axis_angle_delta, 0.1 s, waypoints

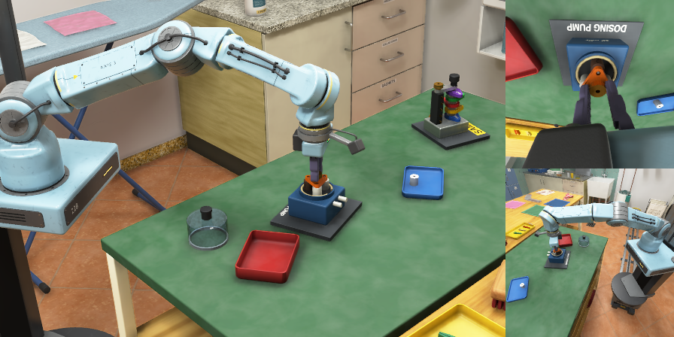R 745 -18 109, 0 0 -100, 3 100 0, 22. Base. Camera 1046 -1432 920, -26 84 -48, 96 27 -5

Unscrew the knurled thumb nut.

position: 0.7 0.3 0.0; rotation: 0.00 0.00 1.00 38.2; gripper: 0.0
base: 0.0 0.0 0.0
